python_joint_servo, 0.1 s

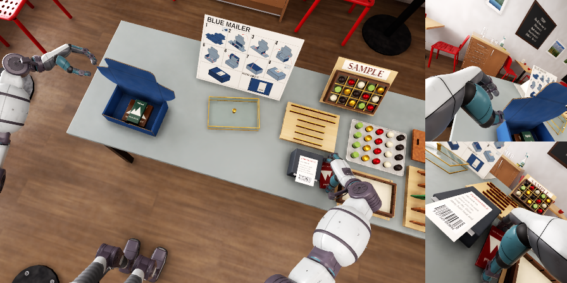R joints 54 57 -28 43 91 -54 -51, 710 -783 820, 0 0 -100, 97 22 0, 114, tips 21 -9 153, 29 126 155, 6 126 155. L joints 47 33 -5 73 86 -62 11, 829 326 968, 3 -87 -50, -100 -4 0, 42, tips 21 -27 153, 30 -89 154, 6 -89 154. Torso joints 519. Base. Camera 375 -328 1936, 29 6 -96, 29 -96 2
right.servo_j([0.950, 1.002, -0.486, 0.750, 1.583, -0.943, -0.891])
right.gripper.move(0.114)
right.move_thumb(0.021, -0.009, 0.153)
right.move_index(0.029, 0.126, 0.155)
right.move_middle(0.006, 0.126, 0.155)
left.servo_j([0.815, 0.572, -0.091, 1.281, 1.505, -1.083, 0.191])
left.gripper.move(0.042)
left.move_thumb(0.021, -0.027, 0.153)
left.move_index(0.030, -0.089, 0.154)
left.move_middle(0.006, -0.089, 0.154)
torso.move(0.519)
base.move(0.000, 0.000, 0.000)

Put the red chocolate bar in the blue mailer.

right.servo_j([0.945, 1.023, -0.484, 0.787, 1.578, -0.957, -0.861])
right.gripper.move(0.099)
right.move_thumb(0.022, 0.018, 0.157)
right.move_index(0.029, 0.105, 0.159)
right.move_middle(0.006, 0.118, 0.155)
left.servo_j([0.814, 0.573, -0.090, 1.284, 1.506, -1.083, 0.192])
left.move_thumb(0.022, -0.027, 0.153)
left.move_middle(0.006, -0.090, 0.154)
base.move(0.000, 0.000, -0.001)
